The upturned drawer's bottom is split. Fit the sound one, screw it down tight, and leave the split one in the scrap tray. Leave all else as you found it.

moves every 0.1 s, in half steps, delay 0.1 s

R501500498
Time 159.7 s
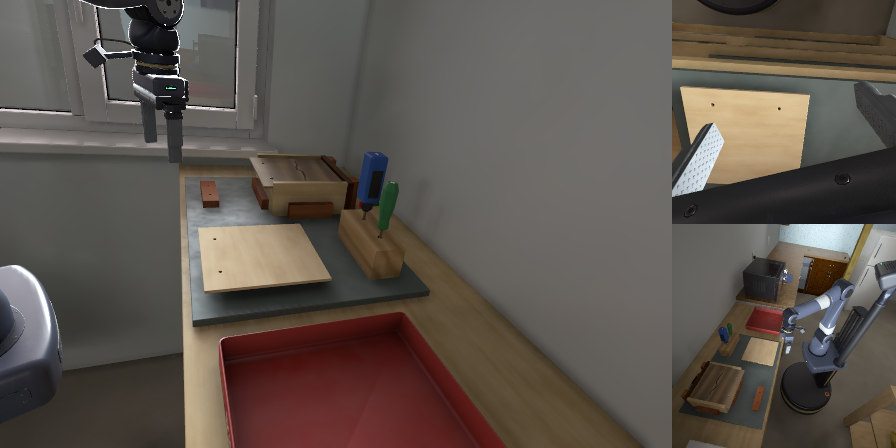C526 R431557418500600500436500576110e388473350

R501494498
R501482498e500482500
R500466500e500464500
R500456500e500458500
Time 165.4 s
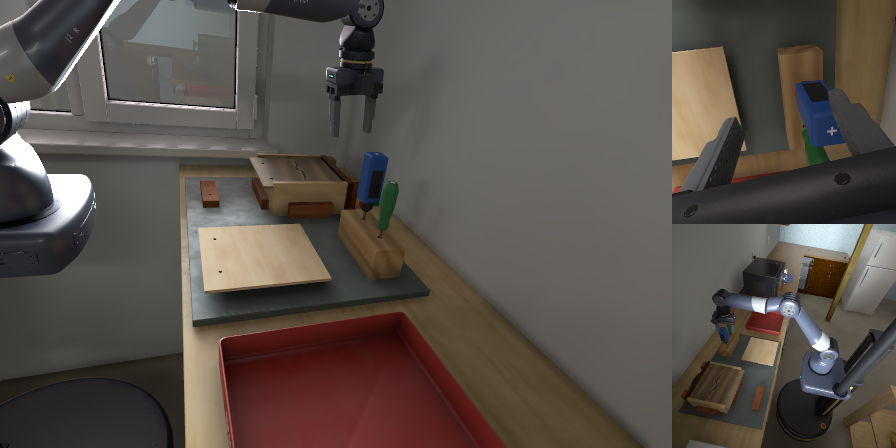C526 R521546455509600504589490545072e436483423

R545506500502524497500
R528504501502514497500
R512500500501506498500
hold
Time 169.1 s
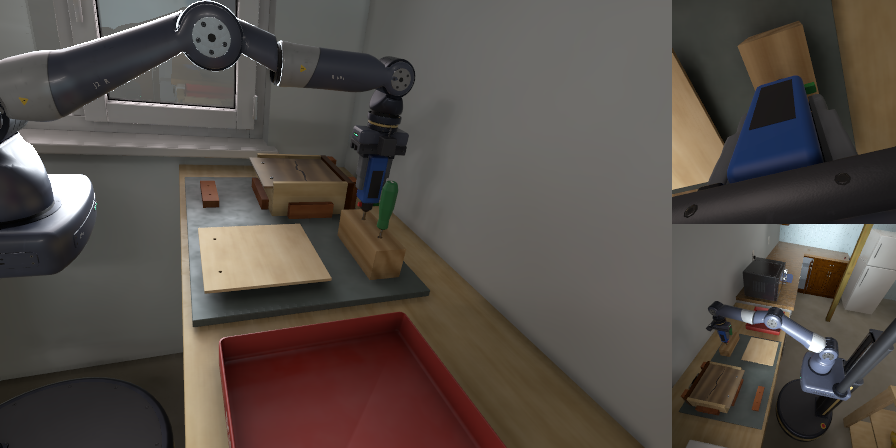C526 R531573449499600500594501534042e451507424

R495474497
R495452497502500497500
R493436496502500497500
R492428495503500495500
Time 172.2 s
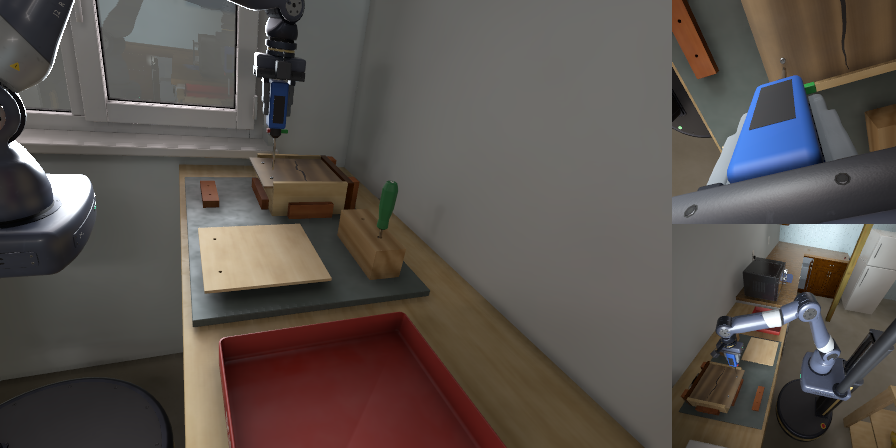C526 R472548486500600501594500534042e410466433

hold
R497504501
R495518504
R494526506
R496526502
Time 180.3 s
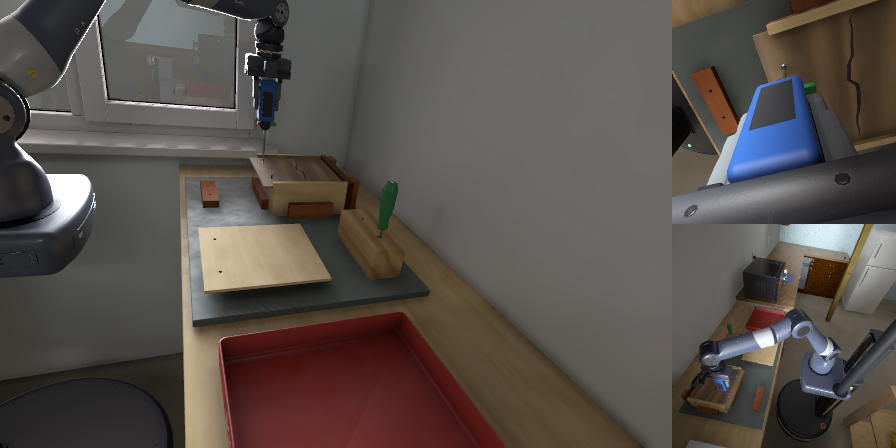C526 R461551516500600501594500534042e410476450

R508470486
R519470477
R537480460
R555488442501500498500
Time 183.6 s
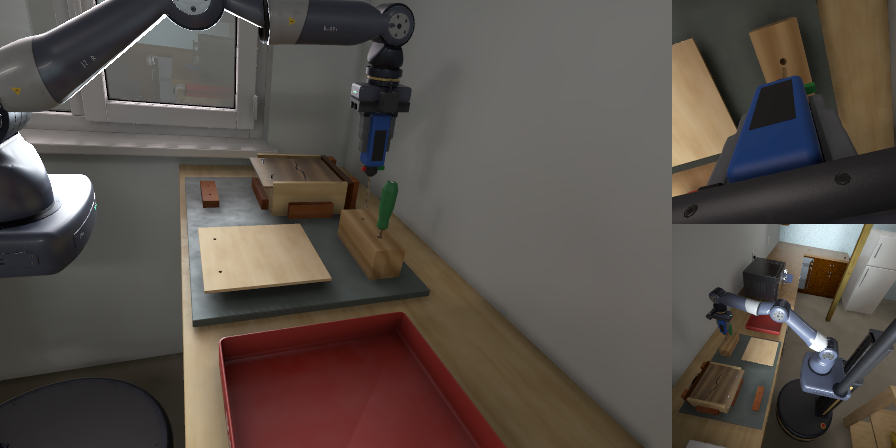C526 R529551448506600502594494534042e445493422

R500516504501500503500
R501522503
R502530501499500502500
R503534499498500503500
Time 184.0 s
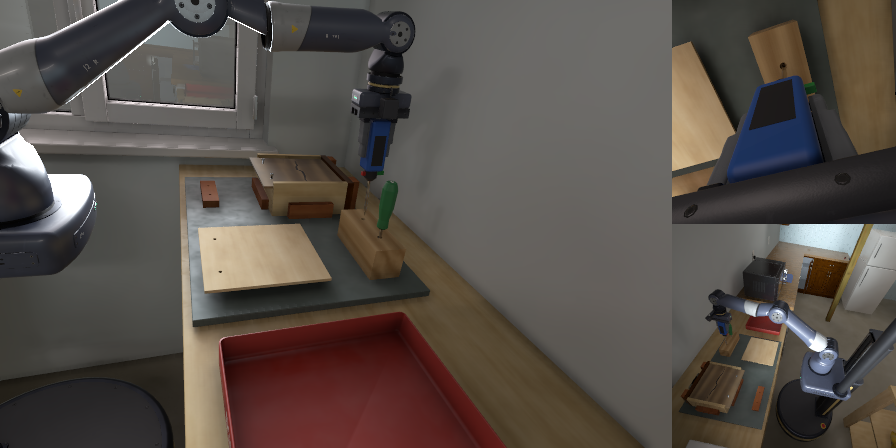C526 R530556448504600502594495534042e446496422

R503540499500500504500
R503544499500500504500
R502542501
R500540500499500502500
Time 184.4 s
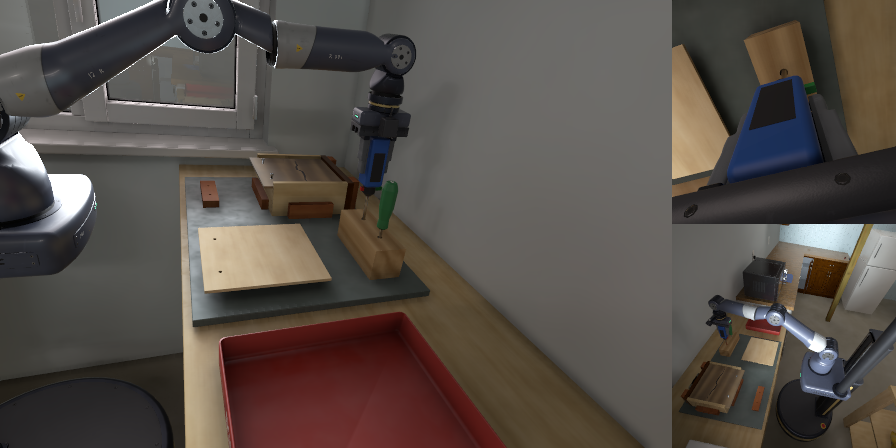C526 R531566449501600501594499534042e449502423

R500530500
R500518500
R498506499
hold
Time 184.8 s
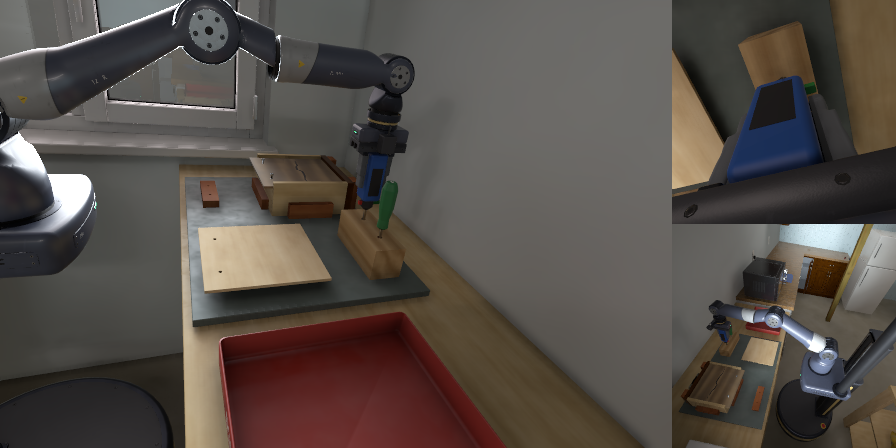C526 R531572449500600501594500534042e450504424

hold
R498498499500500500510
R498498499500500500508
hold
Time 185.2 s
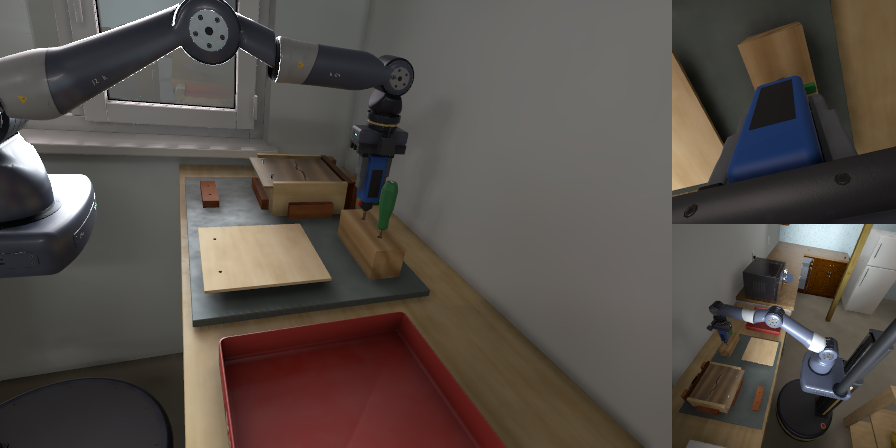C526 R531572449500600501594500534049e450505424

hold
R498500499498500499528
R497502501492502497500
R496502507485502493500
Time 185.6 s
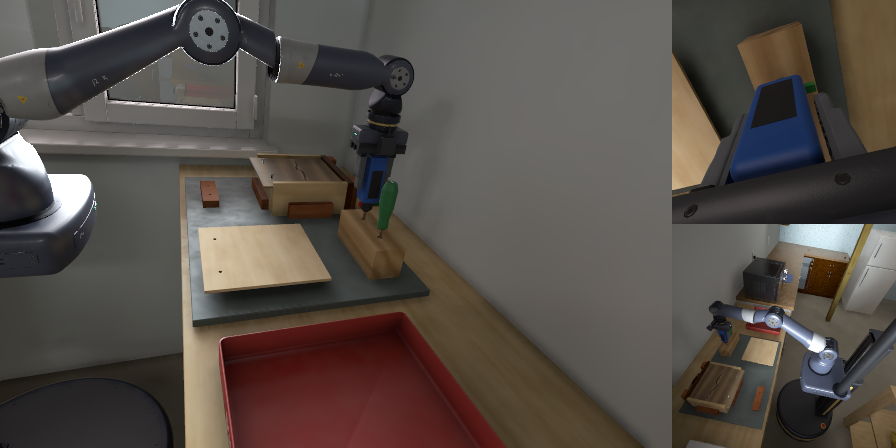C526 R531572449501600499594500534055e450505424

R493502515472500487500
R490504520460500482500
R489506521453502480500
R491506518453502478500
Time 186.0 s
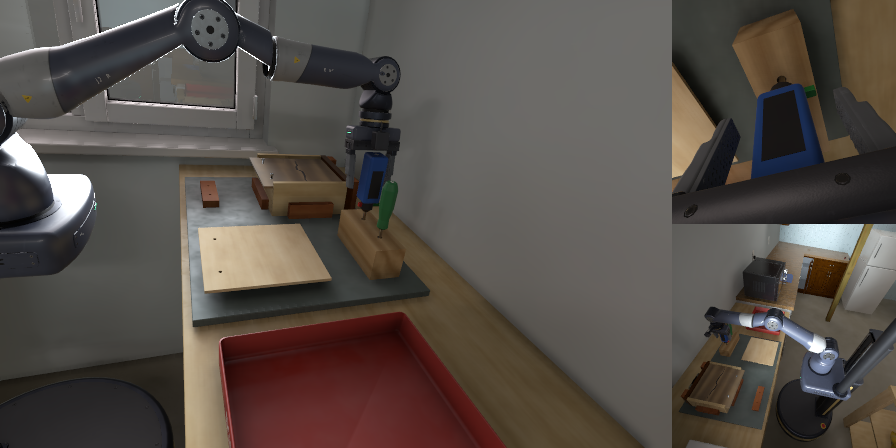C526 R530574453510596476594498533080e447505434

R495512508453502478500
R498516499454502479500
R503522488458502481500
R503524483461502483500
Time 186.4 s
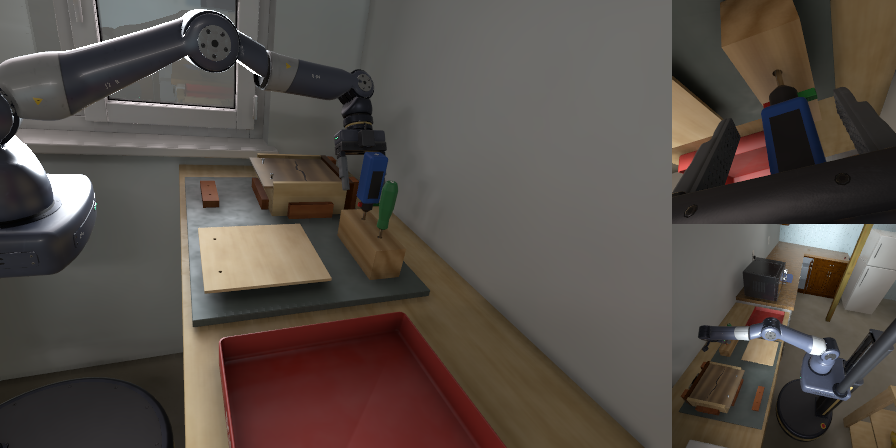C526 R529577454524580444594495533080e445513445

R504524479474502489500
R503522476487500494500
R498514477495500497500
R487510483
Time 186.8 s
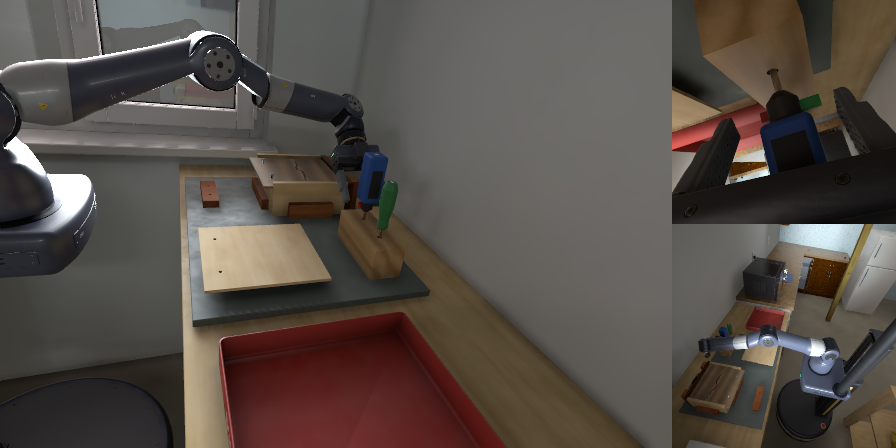C526 R530582450529567432594494533080e445518446

R481502488
R480498490
R485498493
R492498497
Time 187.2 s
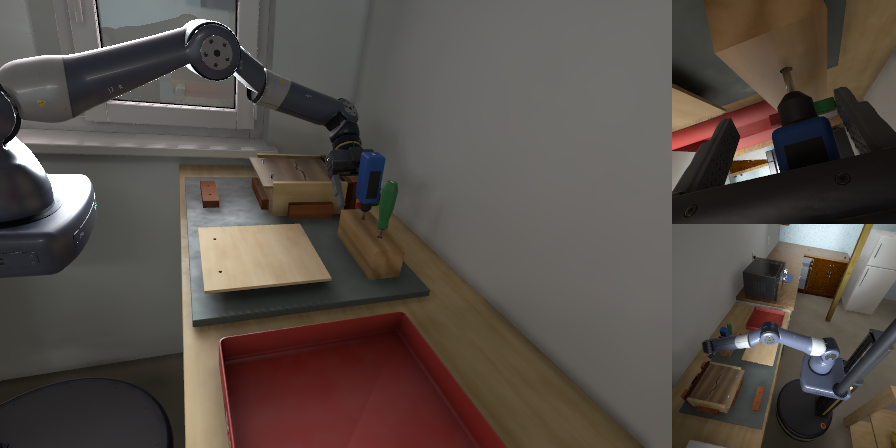C526 R527583448529567431594494534080e444512446

R503496507
R507494516503500502500
R500488533508500505500
R490480550515498507460
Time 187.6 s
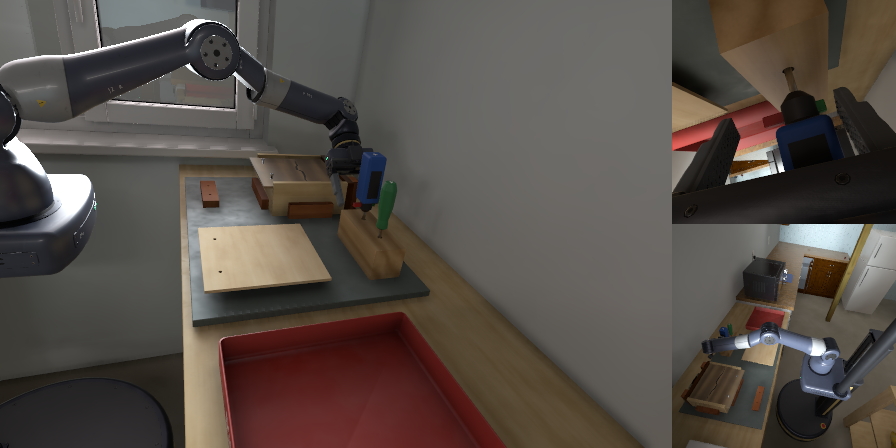C526 R528582451528568433594494533080e444515447

R467482557521498508460
R441490557526500511460
R418496555532500513460
R404504551535498515465
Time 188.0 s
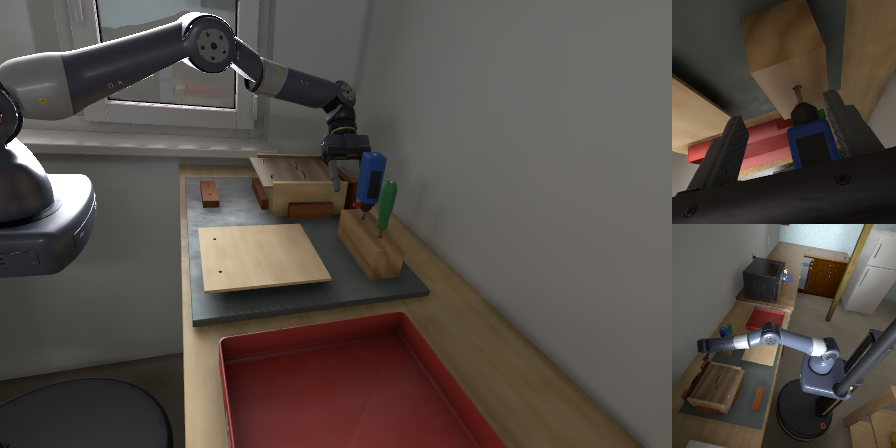C526 R519580464523580445594495533055e438504448

R398504550537498516500
R398506547536500518500
R398506547536500518500
R398504550537498516500
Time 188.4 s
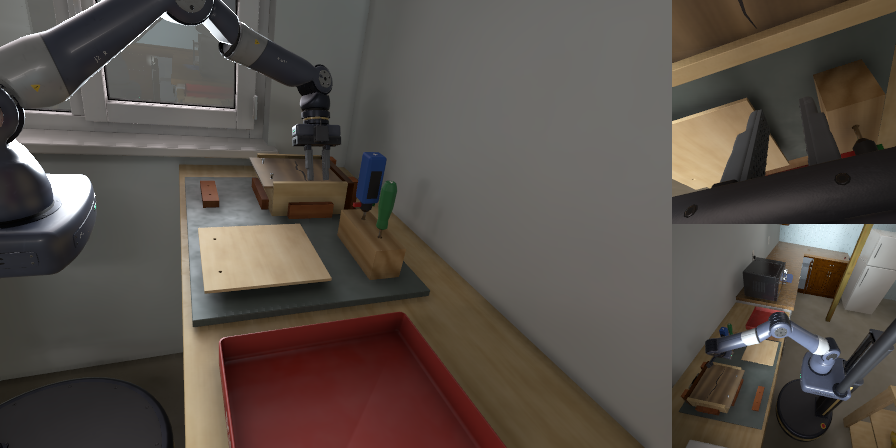C526 R497581475513594469594497533024e428487445

R399502548537498516500
R406502545534500517500
R429502534527500514500
R454500521518500509500
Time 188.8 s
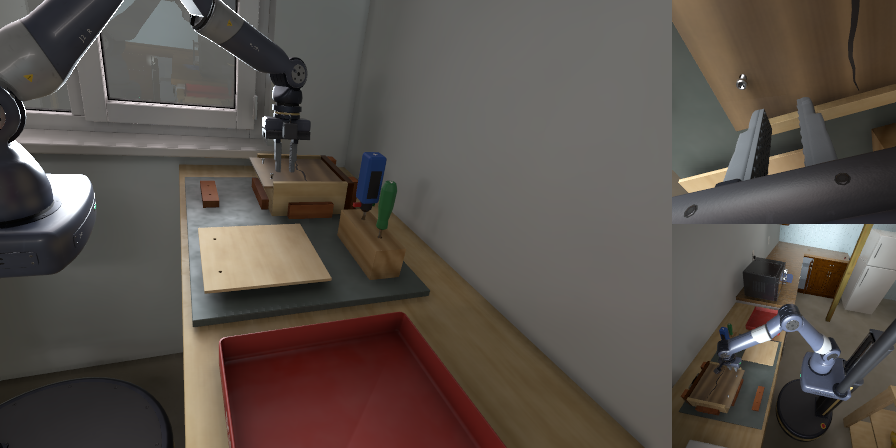C526 R476582486503600494594499533024e420477442

R478500510
hold
R498500499
hold
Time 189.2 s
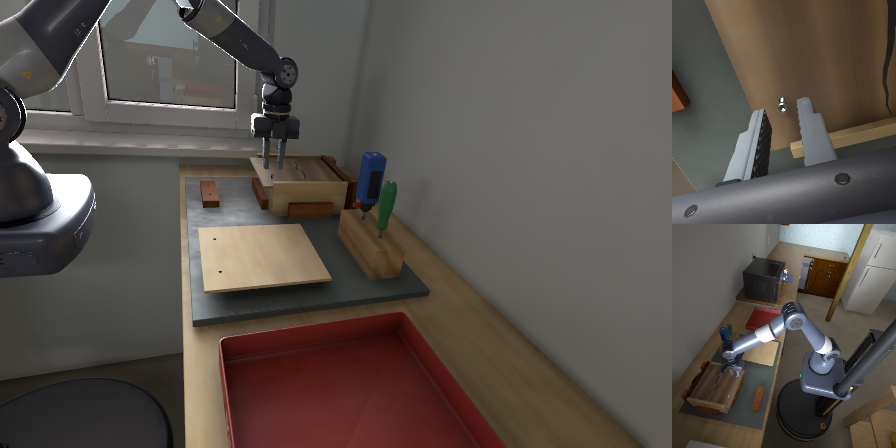C526 R472582488500600500594500533024e419476442

hold
R498504496
R499510494500498500496
R499516494
R499520494
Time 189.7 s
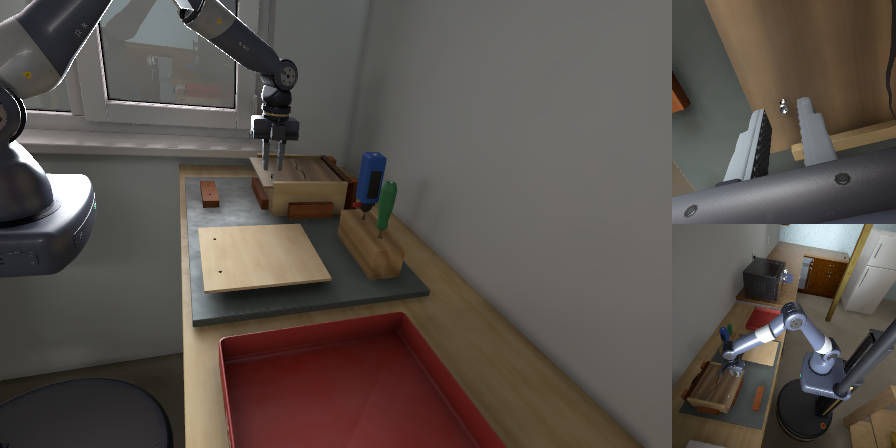C526 R472584488500600500594500534020e420477442

R498518496
R498512499
R498506499
hold
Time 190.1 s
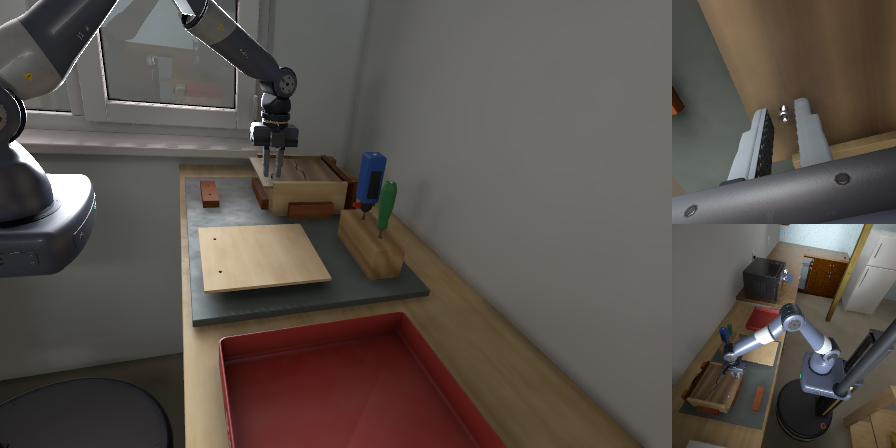C526 R472588487500600500594500534020e421478443

hold
R499498497502500501480
hold
hold
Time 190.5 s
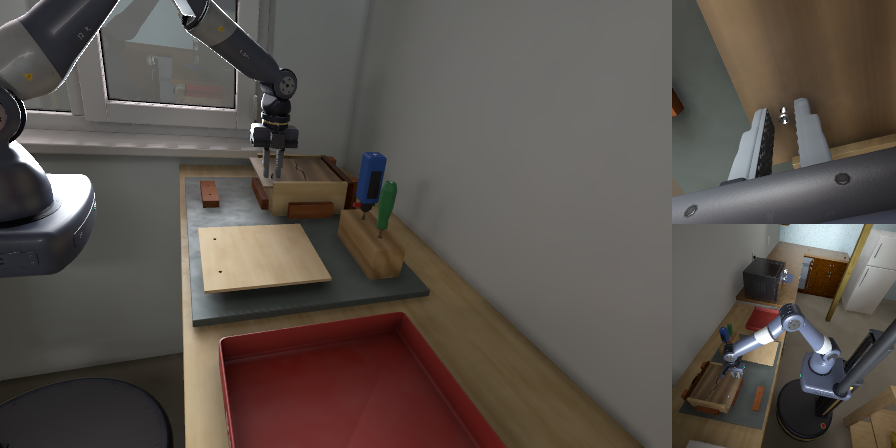C526 R472588487500600500594500534011e421478443

hold
hold
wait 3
R498492496
R498486496
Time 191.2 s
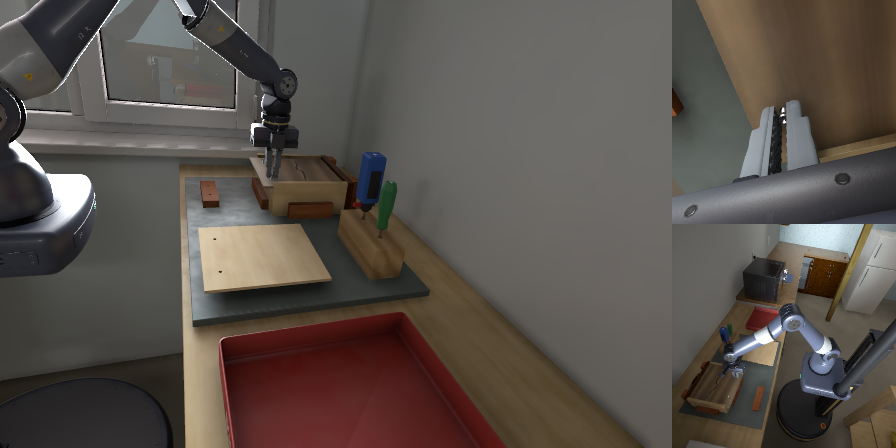C526 R472587487500600500594500534008e421478443

R498478496
R494474499
R478478498
R455486493
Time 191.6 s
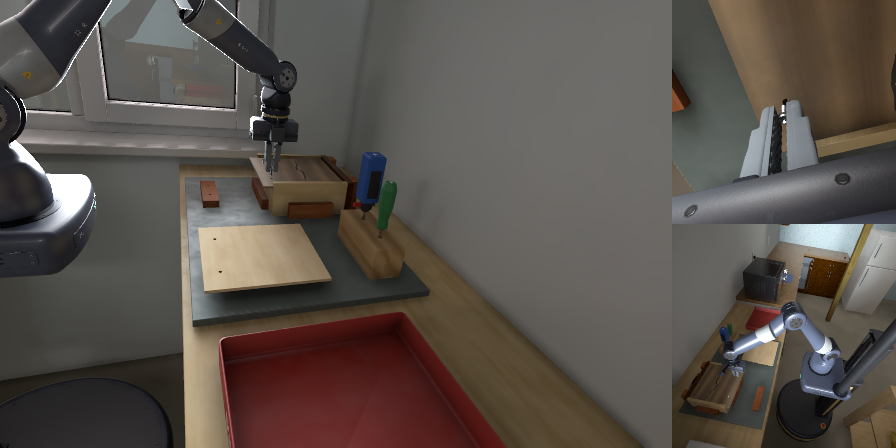C526 R469583487500600500594500534008e418475441

R430498492
R414512491
R408530489
R408544489500500500500
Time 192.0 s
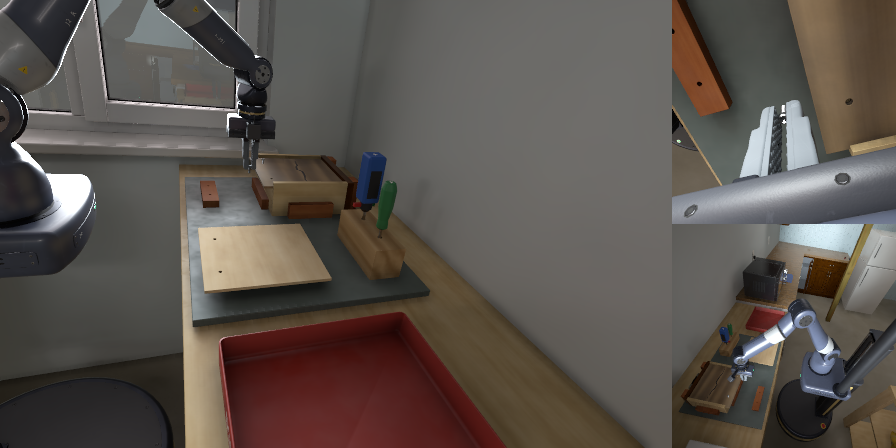C526 R452586486500600500594500534008e410470441

R414548491
R419546490
R439536492
R461524494
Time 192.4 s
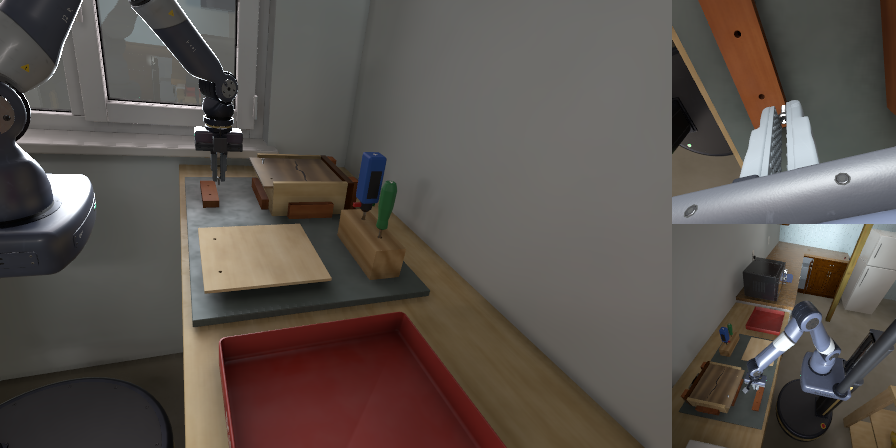C526 R435596484500600500594500534008e405469444

R482512496
hold
hold
hold
hold
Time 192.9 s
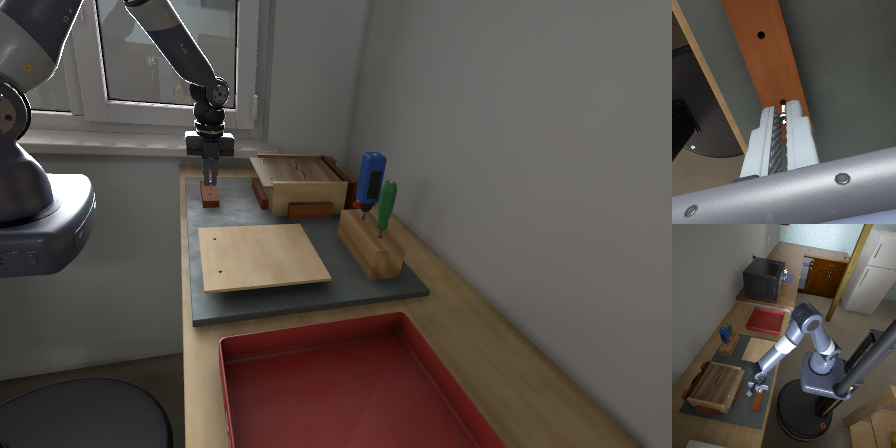C526 R433597484500600500594500534008e404469445

hold
R501498498
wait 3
R499502497
R499506497
R498508496
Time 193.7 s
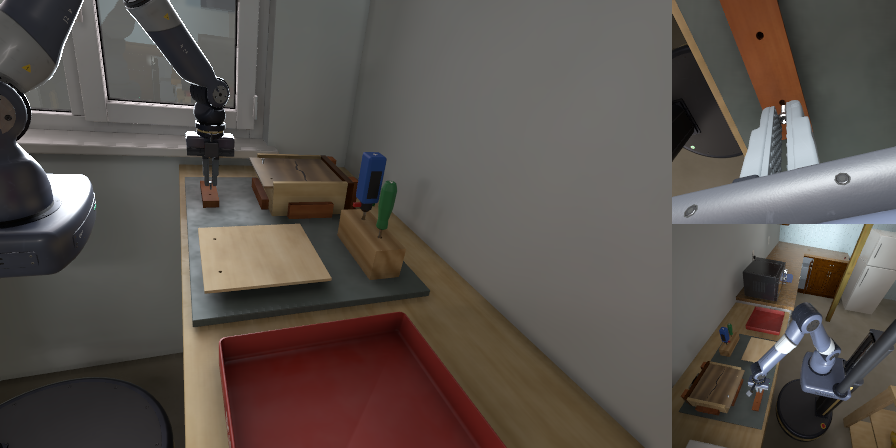C526 R433598484500600500594500534008e405470445

R499508494
R499510494
R499510497
R499510497
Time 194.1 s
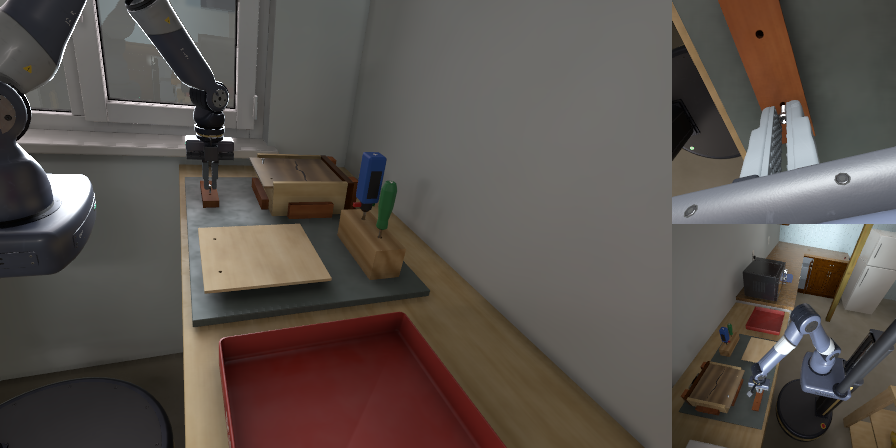C526 R433601484500600500594500534008e405471446

R500508496
R500508496
R499510497
R499510497
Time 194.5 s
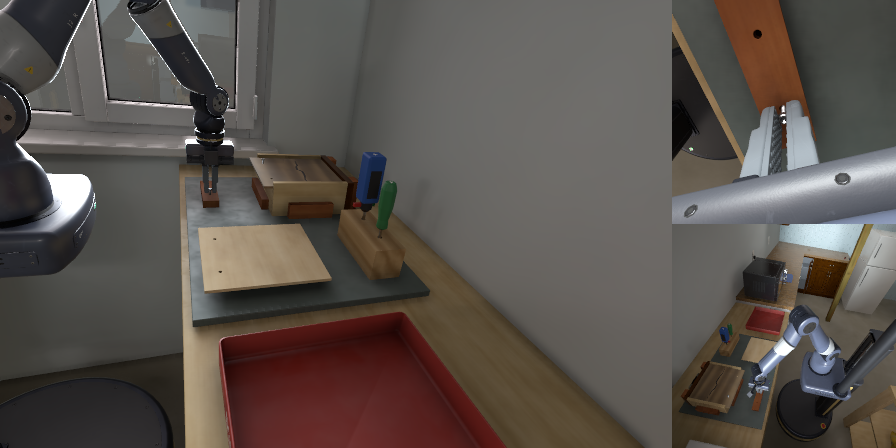C526 R433603483500600500594500534008e406472447

hold
hold
hold
R499500497500502500510
R499500497500502500509
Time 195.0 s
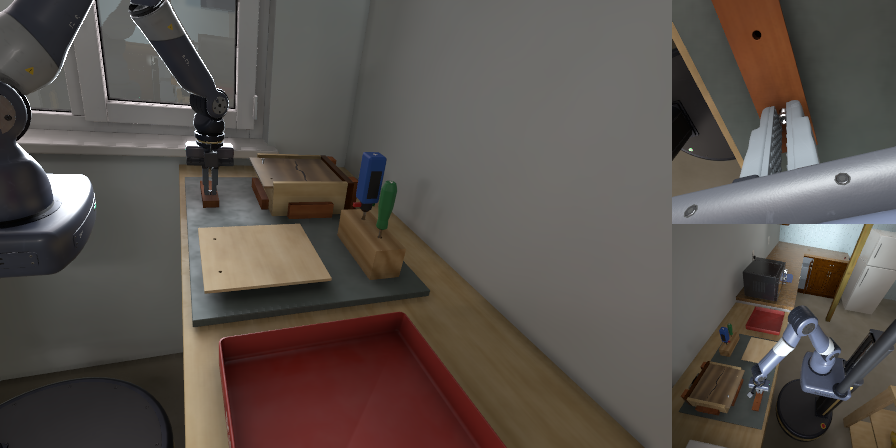C526 R433604483500600500594500534008e407473448

hold
hold
R500494500500500500507
R500488500
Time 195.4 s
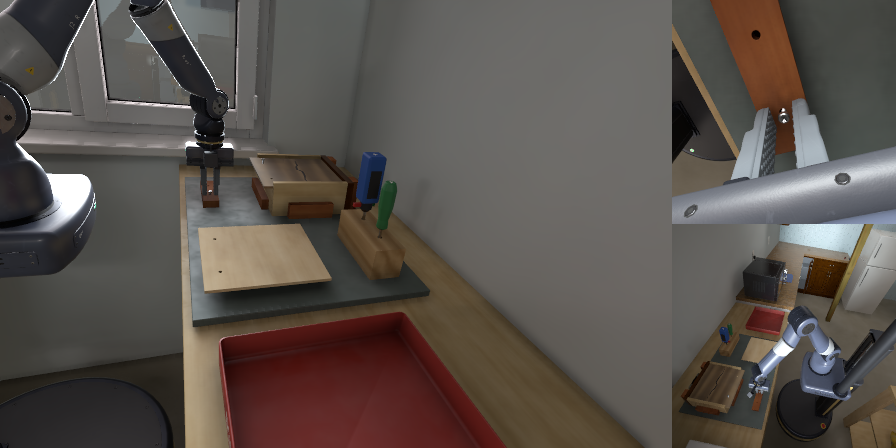C526 R433604483500600500594500533020e407473448

R501480498
R503470502
R513460513
R529454530
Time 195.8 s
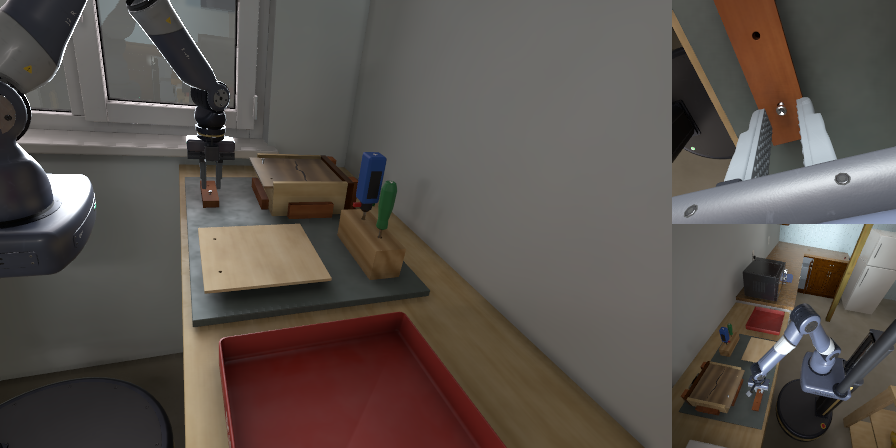C526 R434597485500600500594500533024e405470445

R542450545
R551450558
R559454565
R562460567
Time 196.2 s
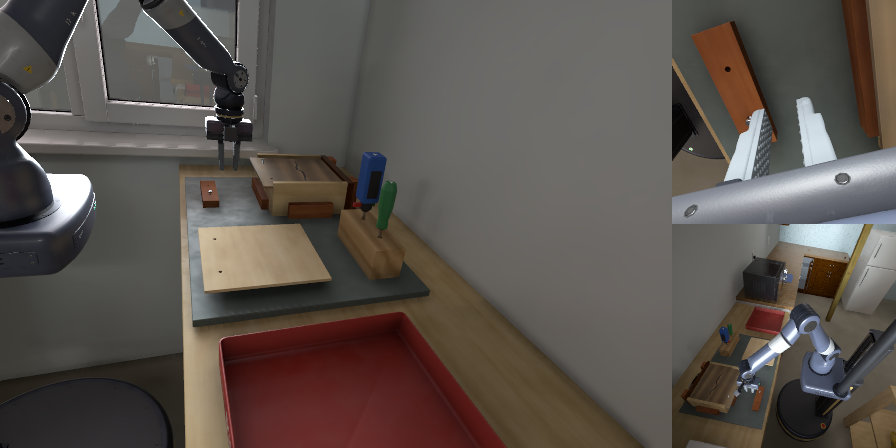C526 R445587498500600500594500533024e407472447

R562470567
R561482569
R551490558
R537494542
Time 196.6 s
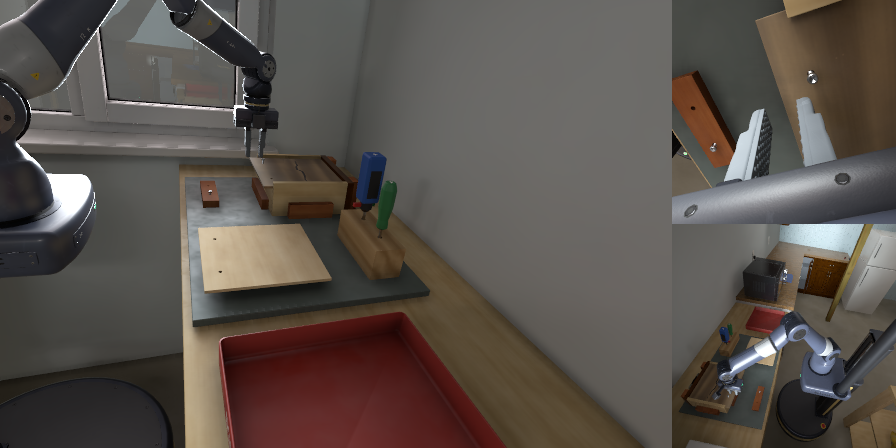C526 R459583512499600499594501533024e414482454

R521496523
hold
R500498500
hold
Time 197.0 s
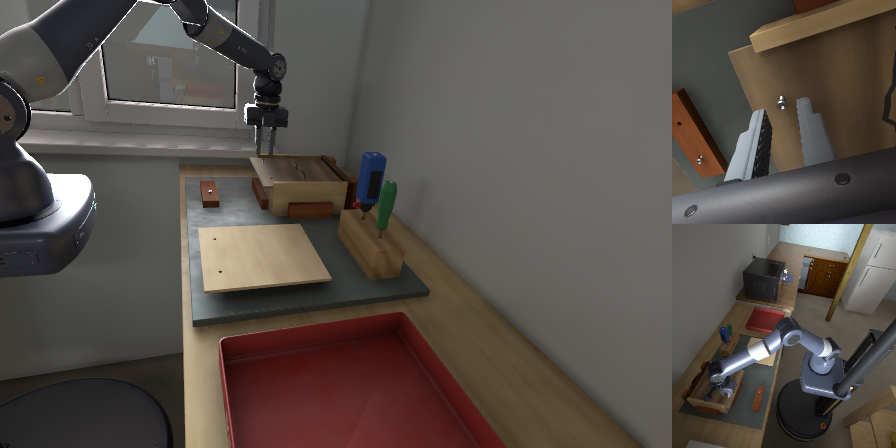C526 R462582516500600500594500533024e415485456

hold
hold
hold
R498498496
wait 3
R498502496
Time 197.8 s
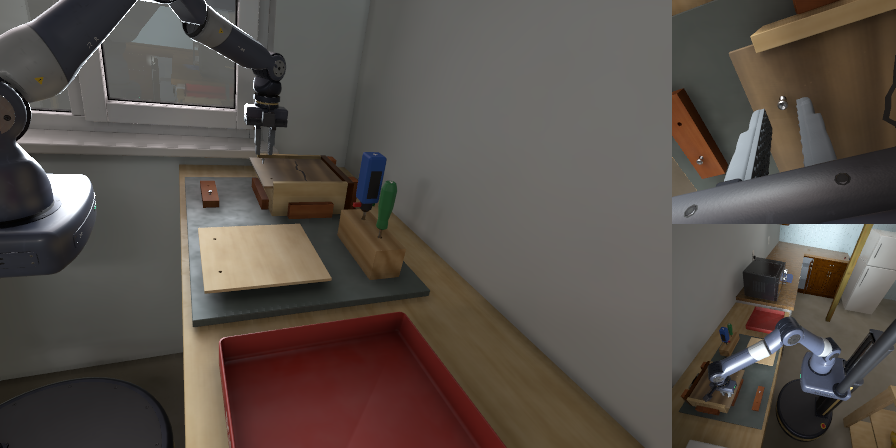C526 R462582516500600500594500533024e415485456

R498508496500498500496
R497516498
R498520499
R498518499
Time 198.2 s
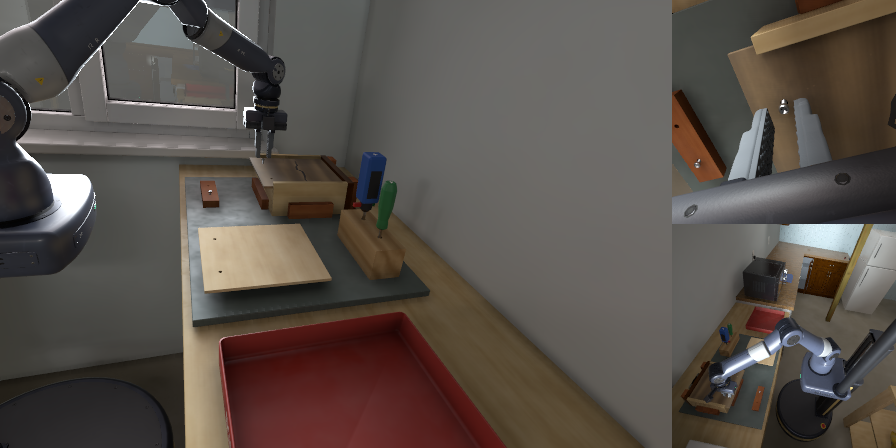C526 R461586516500600500594500534020e416487457

R499512497
R499506497
hold
hold
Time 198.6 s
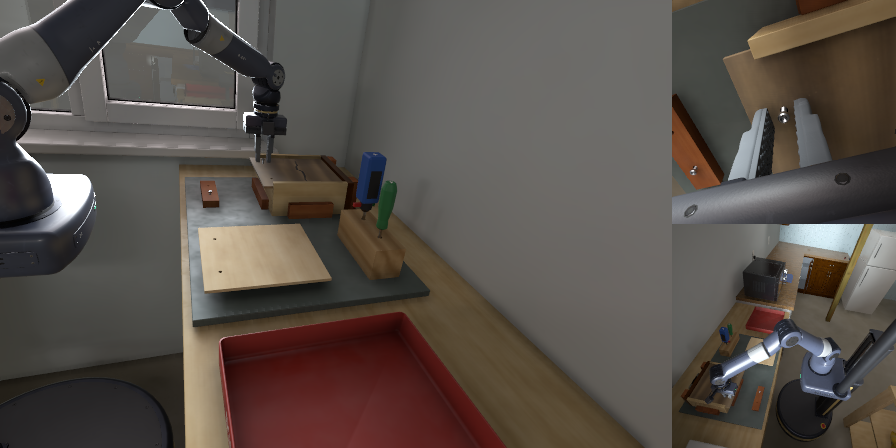C526 R461588516500600500594500534020e416487457

R499498497501500498480
hold
hold
hold
hold
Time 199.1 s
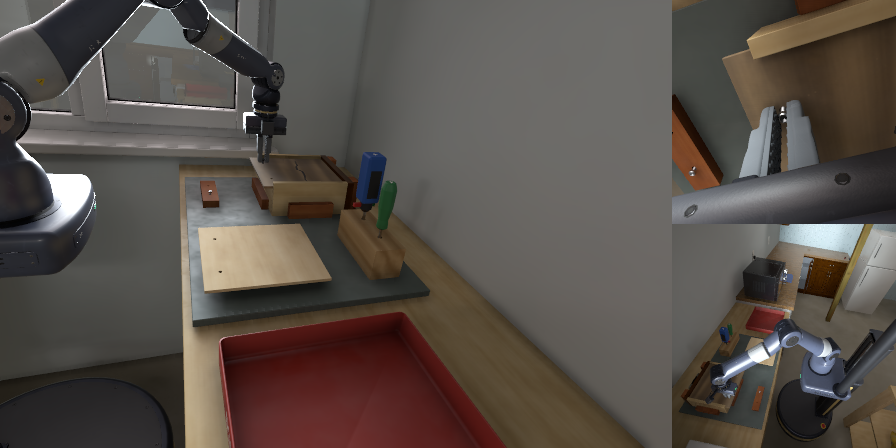C526 R461588516500600500594500534008e416487457

hold
R497492498
R497486498
R498478496
R496474495
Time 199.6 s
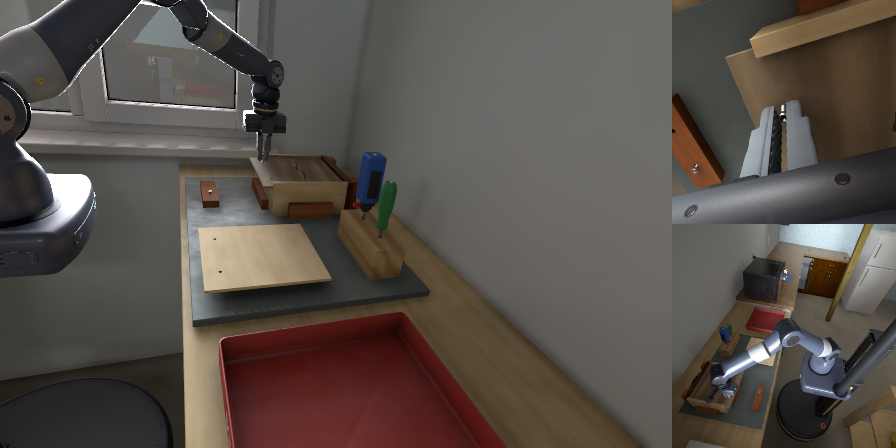C526 R461586515501600500594499534008e415486457

R481476486
R461484476
R440496465
R425512458
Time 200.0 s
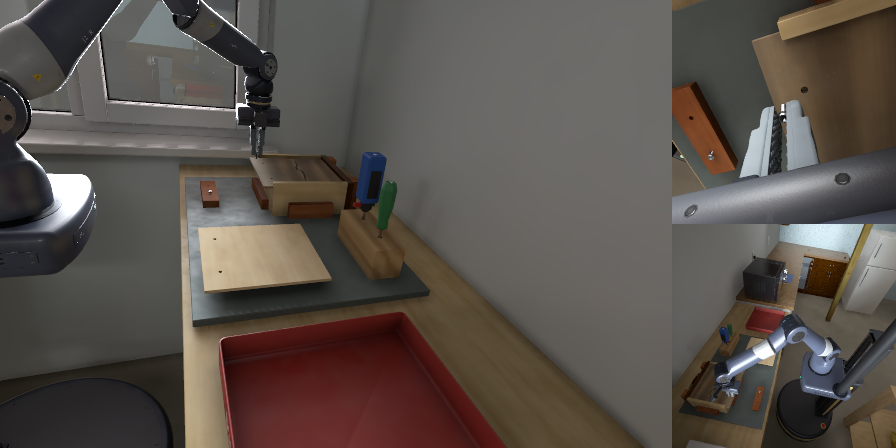C526 R453583511501600500594499534008e410479453

R418530454499500502500
R423544454
R428548457
R429548458
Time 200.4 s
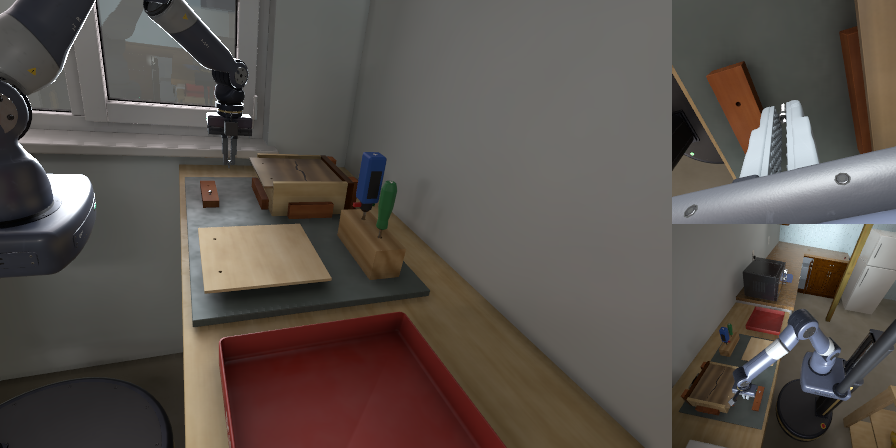C526 R436592502500600500594500534008e404473451

R446534469
R466522479
R484510488
hold
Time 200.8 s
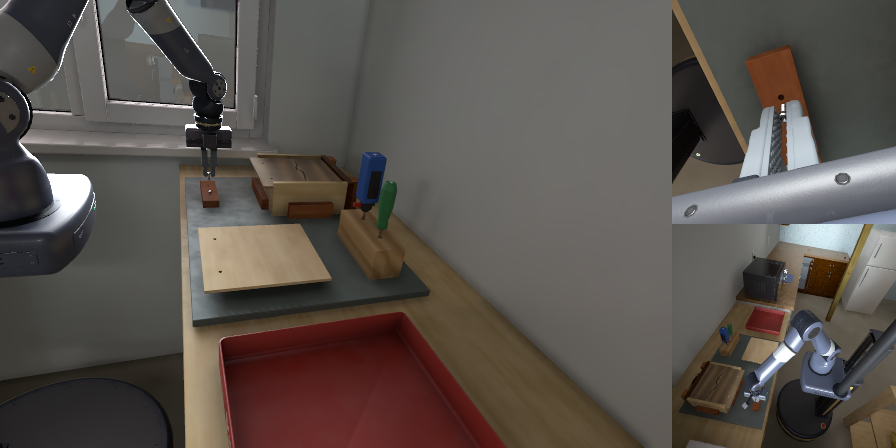C526 R427597497500600500594500534008e401472451

hold
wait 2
R499500497
R498504499
R500508500
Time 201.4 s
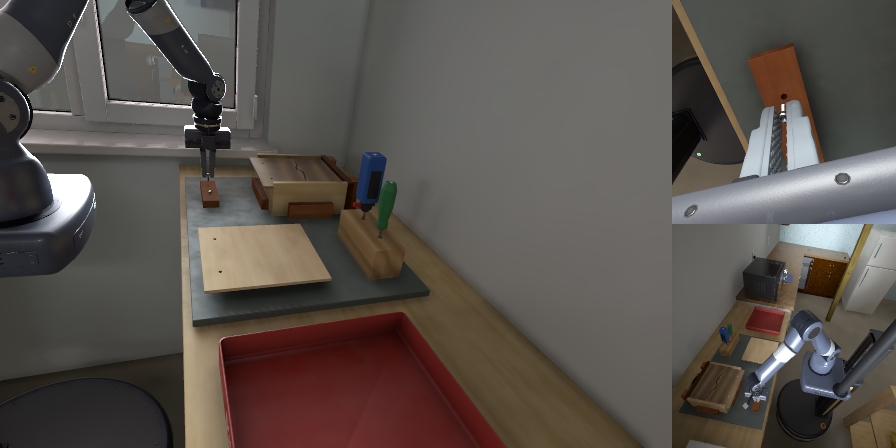C526 R427598497500600500594500534008e401473452

R500510500
R500510500
R500510500
R498508499
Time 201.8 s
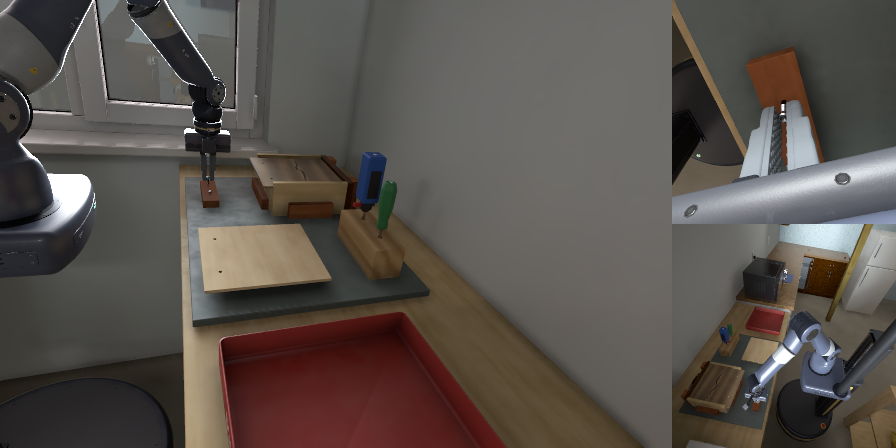C526 R427600498500600500594500534008e402474453

R499508497
R500508496
R500510496
R499510497
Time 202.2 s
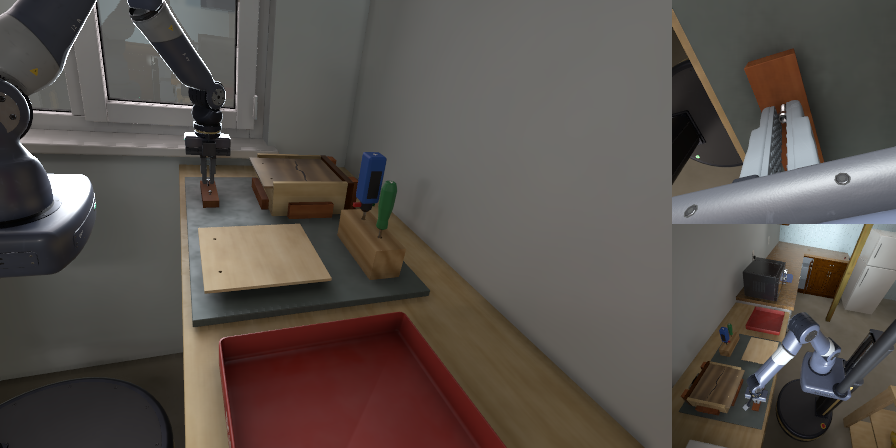C526 R427603497500600500594500534008e403475454

R499508497
hold
hold
hold
R499498497501500498510
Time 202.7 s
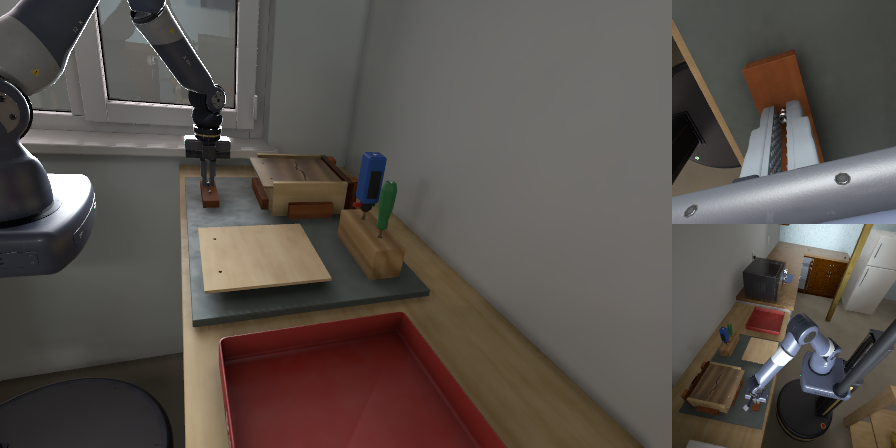C526 R427604497500600500594500534008e403476455

R499498497501500498509
hold
hold
R500496500500500500507
R500492500
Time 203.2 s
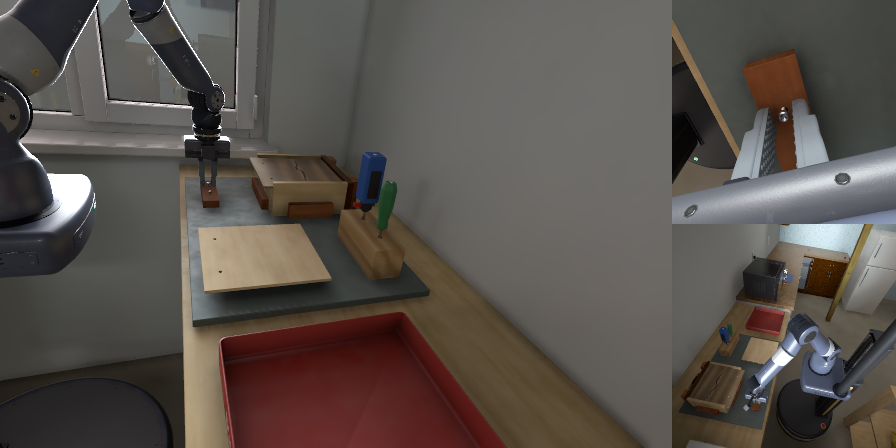C526 R427604497501600500594499534017e403476455

R499482497
R501470494
R508460491
R521452482
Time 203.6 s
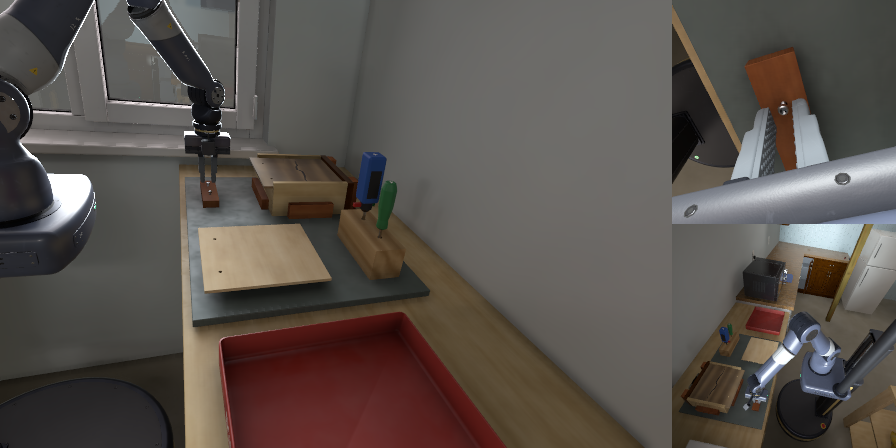C526 R428599497501600500594499534020e401473451

R532444471
R539440463
R538444465
R530458474
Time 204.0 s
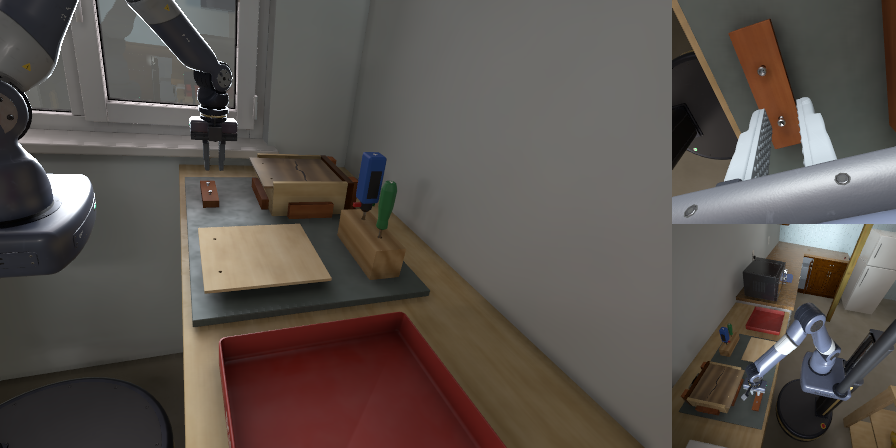C526 R435587491501600500594499534024e401466442

R518476483
R508490491
hold
hold
